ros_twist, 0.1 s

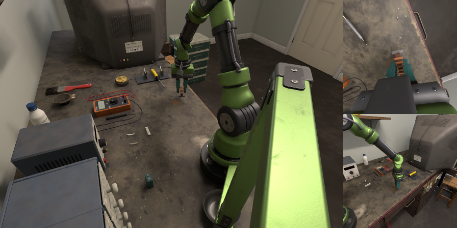R 273 -290 58, 1 0 -100, -91 -42 0, 21. Camera 14 423 555, 30 -70 -65, -92 -40 0

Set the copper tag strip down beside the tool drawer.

twist: {linear: {x: -0.102, y: 0.221, z: 0.002}, angular: {x: 0.00, y: 0.04, z: 0.54}}
gripper: {position: 0.000}
